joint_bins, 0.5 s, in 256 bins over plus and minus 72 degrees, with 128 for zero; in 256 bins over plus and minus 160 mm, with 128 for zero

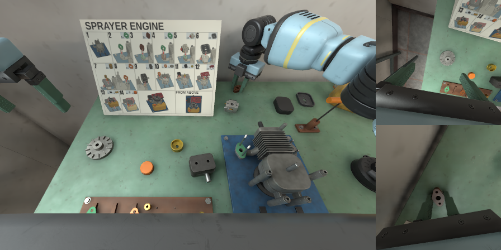R joints 125 20 -100 52 98 -84 75, 679 -210 15, 1 0 -100, -70 -72 0, 28. L joints 151 67 -94 119 -69 103 -125, 413 320 185, 0 0 -100, 0 -100 0, 110. Torso joints 326. Base. Head 0 54. Camera 212 0 396, 58 0 -81, 0 -100 0

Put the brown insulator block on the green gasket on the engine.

133 129 131 130 129 121 128 0 128 128 128 128 128 128 128 255 128 128 128 128 128 128
